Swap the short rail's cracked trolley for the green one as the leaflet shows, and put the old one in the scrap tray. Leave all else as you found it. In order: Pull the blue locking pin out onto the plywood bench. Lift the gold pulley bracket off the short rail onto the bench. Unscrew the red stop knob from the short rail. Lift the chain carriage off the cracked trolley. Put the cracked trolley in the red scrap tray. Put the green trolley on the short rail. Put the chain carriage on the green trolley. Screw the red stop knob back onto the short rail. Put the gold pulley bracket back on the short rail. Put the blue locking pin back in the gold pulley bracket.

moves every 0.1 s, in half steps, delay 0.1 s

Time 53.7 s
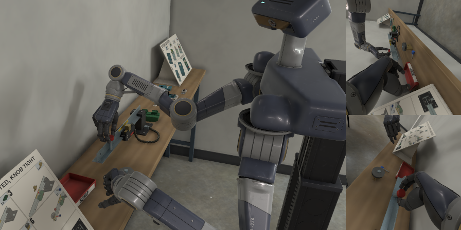C526 R447646498500600499455500411028t514525624i524568625m507568625r490543556l478542551e517615485 L460652421431571517478502402020t515478624i515429625m507456574r490460566l479461559e548649360

R504500502501610498500m500501500r500499502l501498504
R502500501501610498500i499501500r500497504l500499503e559526427
R502498501502608501500r500499503l501498505
R504498502502606501500r500497504l500500503
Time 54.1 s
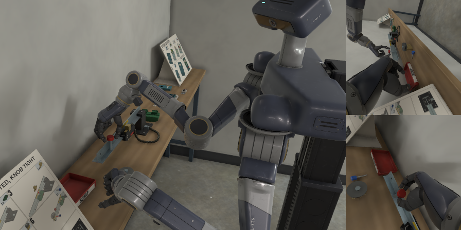C526 R448646499501600499404501472030t514524624i524569625m507569625r490541559l478540554e529621467 L460652421431571517478502403020t515478624i515429625m507456574r490460566l479461559e548649360

R502498501503606499500r500498503l500500503e538504463
R501498503503604499500r500499503l500500502e520484470
R500496500503600499500t501501500i500498500m500498500r500501504l501499503
R500498500503602499500t501504500i500495500m500495500
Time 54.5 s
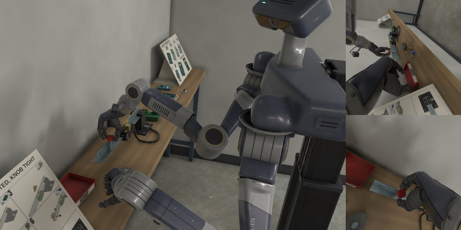C526 R448646499500600499413501549030t514524624i523570625m507570625r490539563l478540558e538622459 L460652421431571517478502403020t515478624i515429625m507456574r490460566l479461559e548649360

R501498503503604499500
R502496505502578501500t500504500i500495500m500495500e464466517
R501496503502540501500t500499500i500499500m500499500
R502498501500516500500t501508498i500497499m499497499r500500499l500500499
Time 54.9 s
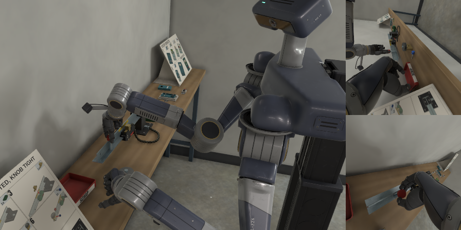C526 R448646499500600500464500593024t515526624i524565625m507565625r490540566l479539560e533617460 L460652421431571517478502402020t515478624i515429625m507456574r490460566l479461559e548649360

R504498502500506500500t502515496i499494498m499494497r500500497l500500497
R504498502500476500500t502520494i499492497m499491496l501500497
R502498501498430499500t502518495r500500497
R503498504498402499500t501518495i499492498m500491497r500500497l501501497
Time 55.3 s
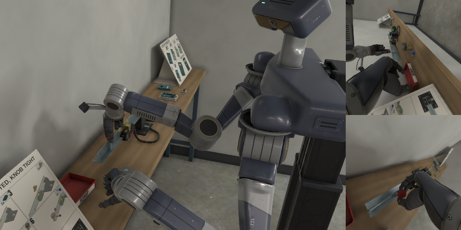C526 R448646498500600500458500591019t515529624i523563625m506563625r490540563l479539557e535619459 L460652421431571517478502403020t515478624i515429625m507456574r490460566l479461559e548649360

R503498504500398500500r500500497
R503498504501400503500m500492497r500500497
R501500503499402502500r500500497l500500498
R501500503500400500500
